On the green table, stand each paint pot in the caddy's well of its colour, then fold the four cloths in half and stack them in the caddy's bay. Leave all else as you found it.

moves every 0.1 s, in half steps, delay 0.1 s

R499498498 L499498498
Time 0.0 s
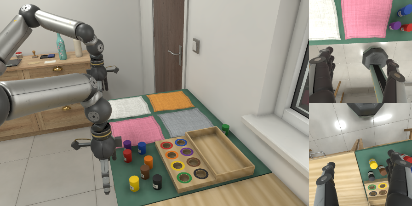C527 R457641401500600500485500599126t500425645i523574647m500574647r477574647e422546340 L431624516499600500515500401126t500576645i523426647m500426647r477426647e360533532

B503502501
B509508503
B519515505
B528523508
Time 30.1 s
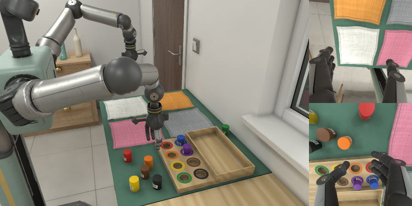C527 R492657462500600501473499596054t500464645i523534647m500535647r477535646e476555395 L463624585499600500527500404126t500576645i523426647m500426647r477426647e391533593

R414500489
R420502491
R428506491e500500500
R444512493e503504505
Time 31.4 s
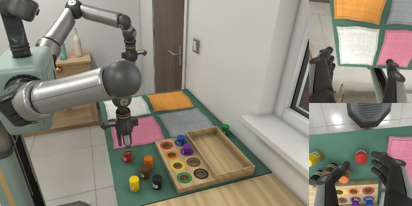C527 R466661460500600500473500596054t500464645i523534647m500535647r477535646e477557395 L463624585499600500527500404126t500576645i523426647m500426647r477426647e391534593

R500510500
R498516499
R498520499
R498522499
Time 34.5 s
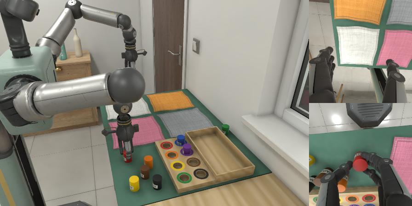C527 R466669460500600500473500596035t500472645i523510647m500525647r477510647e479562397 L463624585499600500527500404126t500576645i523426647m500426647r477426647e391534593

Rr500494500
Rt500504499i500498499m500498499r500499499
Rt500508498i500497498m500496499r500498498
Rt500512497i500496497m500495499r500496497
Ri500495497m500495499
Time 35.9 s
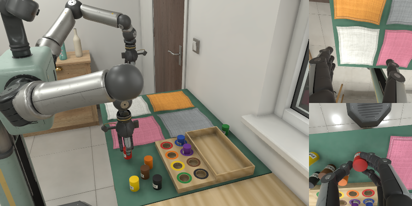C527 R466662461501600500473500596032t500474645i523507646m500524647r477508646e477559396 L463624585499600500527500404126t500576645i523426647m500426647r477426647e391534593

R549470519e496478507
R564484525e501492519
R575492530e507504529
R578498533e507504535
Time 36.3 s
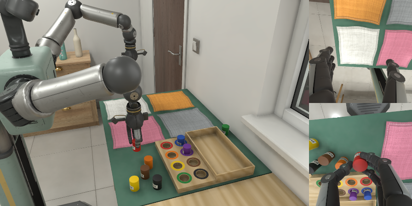C527 R478657465500600500473500596032t500474645i523507646m500524647r477508646e476555398 L463624585499600500527500404126t500576645i523426647m500426647r477426647e391534593

R576498533502500501500e506504539
R577498531e506506541
R577498531e506508547
R571504529e505510549
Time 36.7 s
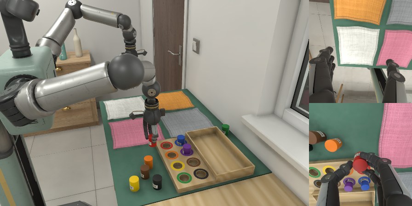C527 R498657474499600500473500596032t500474645i523507646m500524647r477508646e478556408 L463624585499600500527500404126t500576645i523426647m500426647r477426647e391534593

R564508525
R547514519
R530522510
R515520504i500497499m500494498
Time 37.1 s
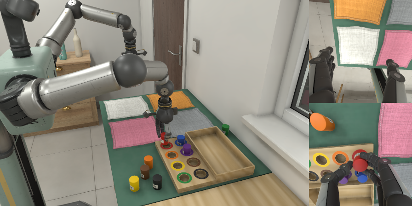C527 R509660478499600500473500596032t500474645i523507646m500524647r477508646e479560416 L463624585499600500527500404126t500576645i523426647m500426647r477426647e391534593

R504514501
hold
R499500498
hold
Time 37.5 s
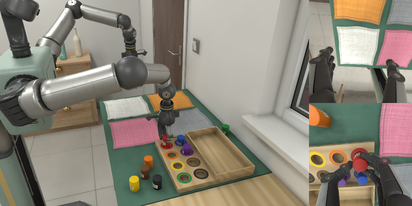C527 R510662479500600500473500596032t500474645i523507647m500524646r477508646e480561417 L463624585499600500527500404126t500576645i523426647m500426647r477426647e390534593

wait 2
R499500496
R499502496
R499504496
R499506498
R499510498
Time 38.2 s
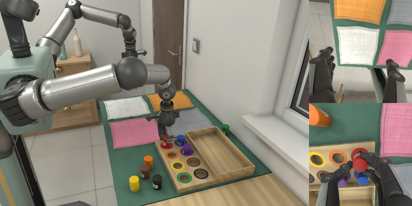C527 R510663478500600500473500596032t500474645i523507647m500524646r477508646e480562417 L463624585499600500527500404126t500576645i523426647m500426647r477426647e391534593

R499512498
R499514498
R497512497
R497506497
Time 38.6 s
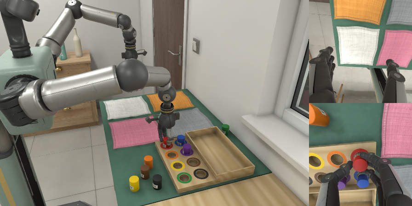C527 R510667478500600500473500596032t500474645i523507647m500524646r477508646e480564417 L463624585499600500527500404126t500576645i523426647m500426647r477426647e391534593

hold
hold
Rt500508498i500498499m500495499r500497499
Rt500503500i500499500m500498500r500499500
Rt500499500i500501500m500501500r500501500
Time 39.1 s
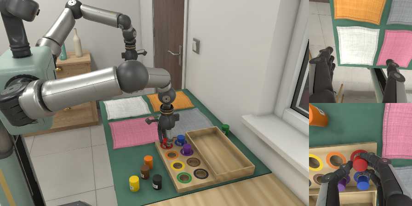C527 R510667478500600500473500596032t500474645i523508647m500524646r477508646e480564417 L463624585499600500527500404126t500576645i523426647m500426647r477426647e390534593

hold
Rt500499500i500501500m500501500r500501500
Rt500499500i500501500m500501500r500501500
R499500498t500497500i500504500m500503500r500503500
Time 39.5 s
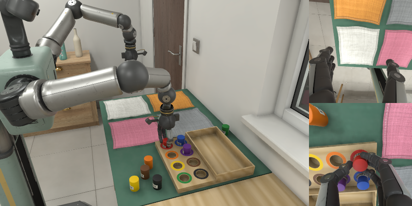C527 R510667478500600500473500596036t500472645i523509647m500525647r477509647e480564417 L463624585499600500527500404126t500576645i523426647m500426647r477426647e390534593

Rt500493500i500510500m500507500r500510500
Rt500491500i500516499m500509500r500519499
R498498499i500519499m500509500r500523499
Ri500517500m500505500r500516500
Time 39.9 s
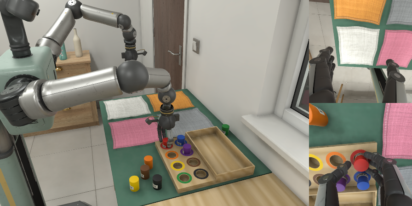C527 R510667478500600500473500596049t500466645i523519646m500532647r477521646e480564417 L463624585499600500527500404126t500576645i523426647m500426647r477426647e391534593

Rt500499500i500510501m500501500r500507501
Rt500501500i500504501m500499500
Rt500502500m500498500r500499500
Rt500503500m500497500
Rm500497500
hold
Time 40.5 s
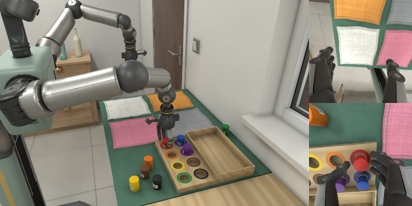C527 R510667479500600500473500596049t500466645i523532647m500533647r477531646e480564417 L463624585499600500527500404126t500576645i523426647m500426647r477426647e391534593

R499496498
R499488498
R499478498
R497466495
R494460490t500499500i500501500m500501500r500502500
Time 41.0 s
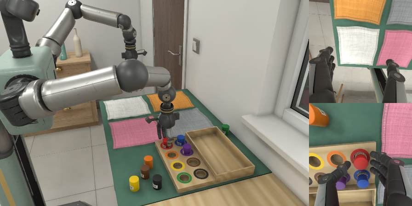C527 R510665479500600500473500596048t500466645i523532647m500532647r477531646e480563417 L463624585499600500527500404126t500576645i523426647m500426647r477426647e391534593

R483462477t500497500i500503500m500503500r500504500
R474470464500496500500e493474465
R471482455500486500500
R470492457499478502500r500501500
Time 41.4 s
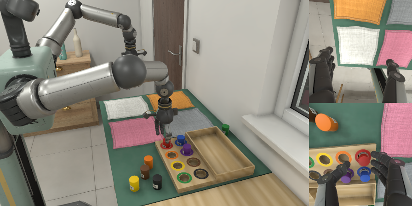C527 R507657474500600500472500596052t500464645i523534647m500534647r477534646e479557411 L463624585499600500527500404126t500576645i523426647m500426647r477426647e391534593

R472496459499474502500
R474498460500472500500
R474498460500470500500
R472498459500470500500
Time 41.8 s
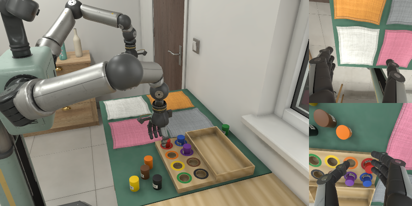C527 R500656464500600500452500588053t500464645i523535647m500535647r477535646e476554399 L463624585499600500527500404126t500576645i523426647m500426647r477426647e391534593

R472500459500472500500
R473500462500472500500
R475502462498476499500
R474506464498480499500e492494475
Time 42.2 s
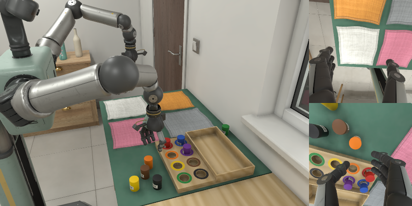C527 R495656457500600501436500577053t500463645i523535647m500535647r477535646e475553393 L463624585499600500527500404126t500576645i523426647m500426647r477426647e391534593

R478512467e494498478
R481514472500496500500
R485514479
R489512487
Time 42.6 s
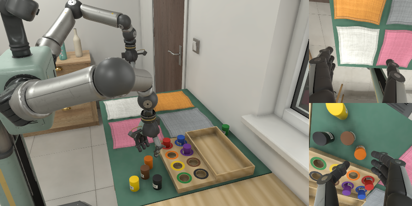C527 R490659450500600500429500570053t500463645i523535647m500535647r477535646e473553387 L463624585499600500527500404126t500576645i523426647m500426647r477426647e391533593

R494506492
hold
hold
hold
hold
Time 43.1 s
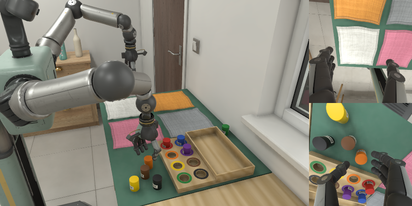C527 R489661448500600500429500570053t500463645i523535647m500535647r477535646e473554385 L463624585499600500527500404126t500576645i523426647m500426647r477426647e391533593

R498504499
R498510501
R498516501
R499520502
R500524500
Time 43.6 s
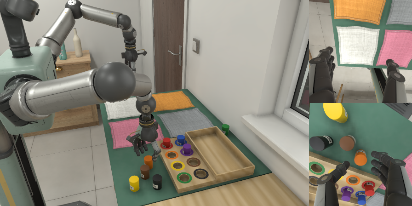C527 R489664449500600500429500570053t500463645i523535647m500535647r477535646e474556386 L463624585499600500527500404126t500576645i523426647m500426647r477426647e391533593

R498522499
R498518499
R499512498
R499506498
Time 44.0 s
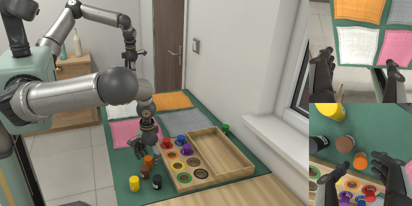C527 R489668449500600500429500570053t500463645i523535647m500535647r477535646e475559387 L463624585499600500527500404126t500576645i523426647m500426647r477426647e391533593

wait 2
Rt500502500i500498500m500498500r500498500
Rt500505500i500495500m500495500r500495500
hold
Rt500506500i500494500m500495500r500495500
